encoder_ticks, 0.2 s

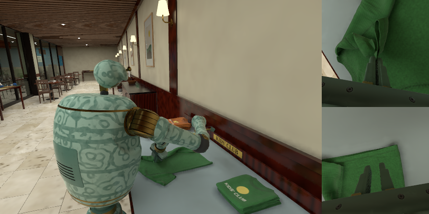R joints 63 29 -52 71 80 -106 97, 616 -264 84, 20 -7 -98, -55 -83 -6, 18. L joints 76 -13 -105 79 108 -132 135, 388 -43 51, 24 44 -86, -12 -87 -48, 2. Torso joints 323. Base. Camera -481 -711 659, 79 56 -23, 57 -82 -3
2760,2375,1460,2852,2955,837,3153,18,2918,1901,850,2944,3281,545,3579,2,323,0,0,2048

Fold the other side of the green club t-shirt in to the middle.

2760,2375,1460,2853,2955,837,3154,18,2896,1881,830,2909,3255,554,3585,2,323,0,0,2048
